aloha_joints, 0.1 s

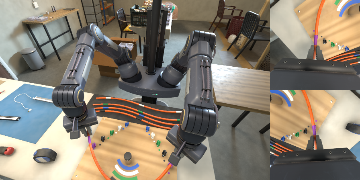R joints -6 49 2 57 -22 78 -21, 614 -190 100, 0 0 -100, 54 -84 0, 8. L joints -16 51 -21 54 -4 78 -30, 619 183 100, -1 0 -100, -56 -83 0, 8. Torso joints 398. Base. Camera 833 71 599, -71 -17 -68, -22 97 -1
[-0.287, 0.895, -0.359, 0.947, -0.078, 1.357, -0.526, 0.08, -0.105, 0.847, 0.027, 0.986, -0.377, 1.369, -0.364, 0.08, 0.398, 0.000, 0.000, 0.000]

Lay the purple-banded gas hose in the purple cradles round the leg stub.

[-0.271, 0.921, -0.353, 1.021, -0.075, 1.246, -0.515, 0.00, -0.086, 0.876, 0.019, 1.054, -0.381, 1.264, -0.343, 0.00, 0.398, 0.000, 0.000, 0.000]
